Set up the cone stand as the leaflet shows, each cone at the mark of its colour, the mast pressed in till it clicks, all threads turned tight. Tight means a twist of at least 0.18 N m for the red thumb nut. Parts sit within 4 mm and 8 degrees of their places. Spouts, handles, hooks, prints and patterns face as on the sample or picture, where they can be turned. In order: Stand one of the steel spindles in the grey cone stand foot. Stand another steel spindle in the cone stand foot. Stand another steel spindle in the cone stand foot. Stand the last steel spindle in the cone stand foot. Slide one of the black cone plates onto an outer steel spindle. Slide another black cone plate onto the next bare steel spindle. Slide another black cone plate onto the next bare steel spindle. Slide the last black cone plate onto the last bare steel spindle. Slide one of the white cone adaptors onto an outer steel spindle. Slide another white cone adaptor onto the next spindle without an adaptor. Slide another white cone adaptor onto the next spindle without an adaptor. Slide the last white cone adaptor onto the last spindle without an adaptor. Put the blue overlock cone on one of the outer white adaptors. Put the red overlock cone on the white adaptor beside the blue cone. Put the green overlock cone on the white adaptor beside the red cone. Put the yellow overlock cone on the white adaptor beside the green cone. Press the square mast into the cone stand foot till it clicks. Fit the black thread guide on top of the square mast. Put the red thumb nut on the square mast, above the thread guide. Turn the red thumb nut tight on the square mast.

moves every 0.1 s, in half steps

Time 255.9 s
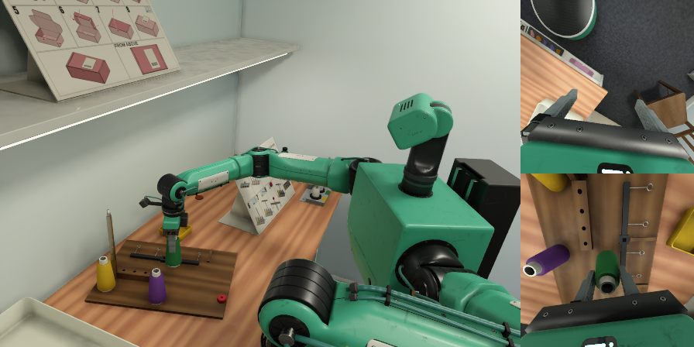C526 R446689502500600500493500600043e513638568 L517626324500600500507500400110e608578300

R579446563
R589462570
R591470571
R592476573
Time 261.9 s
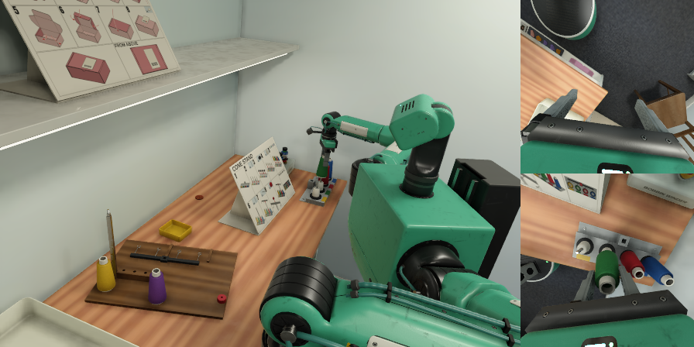C526 R591677660499600500493500600043e656620594 L518626324500600500507500400110e607578300

R502542499e499520503
R503552501
R503554501
R502548499
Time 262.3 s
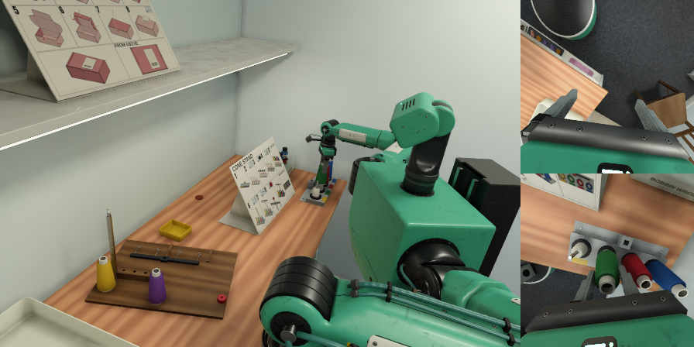C526 R591688660499600500493500600043e656624594 L518626324500600500507500400110e607578300

R502538499
R502526499
R500516500e498514501
R499506498
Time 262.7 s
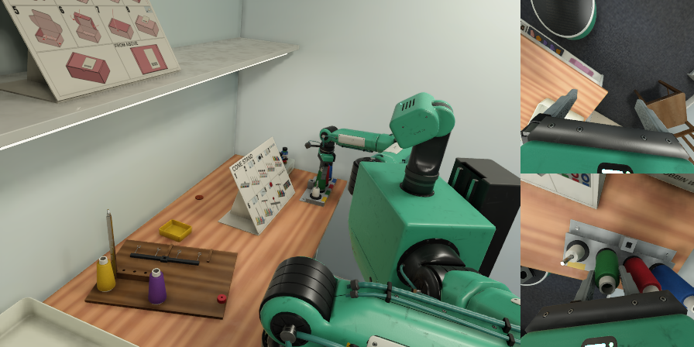C526 R591694660499600500493500600043e655626594 L518626324500600500507500400110e607578300

hold
hold
hold
R502500499500500500511
hold
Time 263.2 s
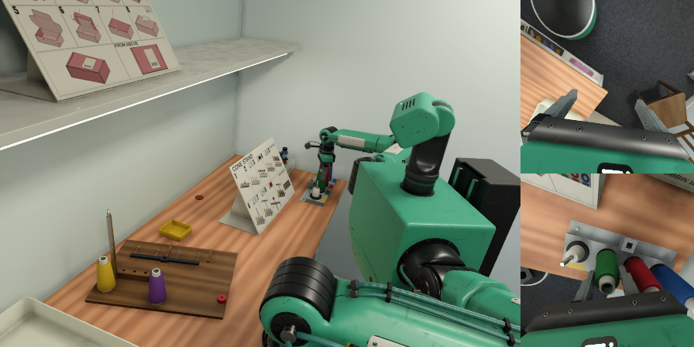C526 R591695660499600500493500600049e656626594 L518626324500600500507500400110e607577300

hold
hold
R502490499
R502476499
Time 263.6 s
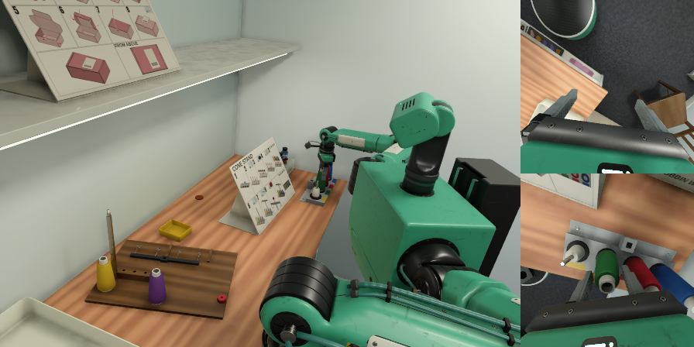C526 R591694660499600500493500600054e656626594 L518626324500600500507500400110e607578300

R502452499
R502426499e504476498 Le501500502
R491412489e503474497
R474412472e498472501
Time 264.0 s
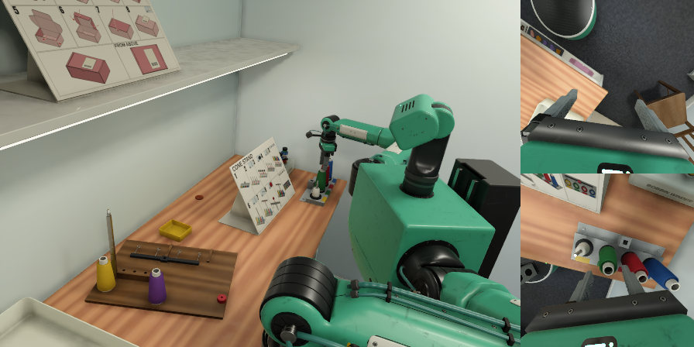C526 R590679659499600500493500600054e656621594 L518626324500600500507500400110e607578300

R451432453e496478502
R433462436e491486506
R425492427e487498510
R420506425e482502514
